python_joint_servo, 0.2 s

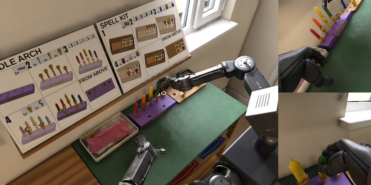R joints 105 33 -116 96 43 -55 143, 664 -107 158, 44 49 -75, 74 -67 0, 14, tips 13 27 104, 20 54 105, 6 54 104, -9 35 48, -18 35 43. L joints 102 68 -122 130 36 -39 62, 467 187 69, 15 -8 -99, -88 45 -17, 38, tips 13 -14 105, 18 -64 105, 3 -64 105, -10 -65 102, -23 -67 92. Torso joints 654. Base. Camera 19 597 1091, 53 -45 -72, -65 -76 0
right.servo_j([1.827, 0.583, -2.019, 1.681, 0.754, -0.957, 2.497])
right.gripper.move(0.014)
right.move_thumb(0.013, 0.027, 0.104)
right.move_index(0.020, 0.054, 0.105)
right.move_middle(0.006, 0.054, 0.104)
right.move_ring(-0.009, 0.035, 0.048)
right.move_little(-0.018, 0.035, 0.043)
left.servo_j([1.778, 1.185, -2.132, 2.274, 0.634, -0.673, 1.083])
left.gripper.move(0.038)
left.move_thumb(0.013, -0.014, 0.105)
left.move_index(0.018, -0.064, 0.105)
left.move_middle(0.003, -0.064, 0.105)
left.move_ring(-0.010, -0.065, 0.102)
left.move_little(-0.023, -0.067, 0.092)
torso.move(0.654)
base.move(0.000, 0.000, 0.000)

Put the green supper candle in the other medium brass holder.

right.servo_j([1.817, 0.585, -2.020, 1.684, 0.741, -0.957, 2.506])
right.gripper.move(0.000)
right.move_thumb(0.014, 0.038, 0.100)
right.move_index(0.019, 0.048, 0.103)
right.move_middle(0.005, 0.048, 0.102)
right.move_ring(-0.009, 0.035, 0.047)
left.move_middle(0.003, -0.065, 0.105)
left.move_ring(-0.010, -0.064, 0.102)
